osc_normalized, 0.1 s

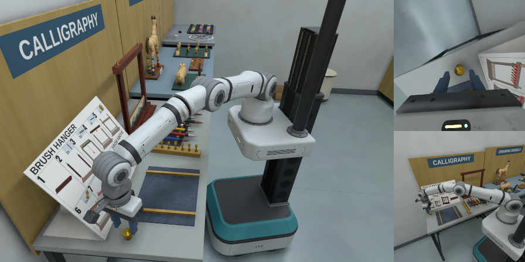R 630 496 55, -1 0 -100, 85 -52 -1, 47. Base. Camera 507 957 687, -14 -82 -56, -99 16 2

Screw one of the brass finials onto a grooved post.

[-0.003, -0.003, -0.053, 0.000, 0.000, 0.000, 0.15, 0.000, 0.000, 0.000]
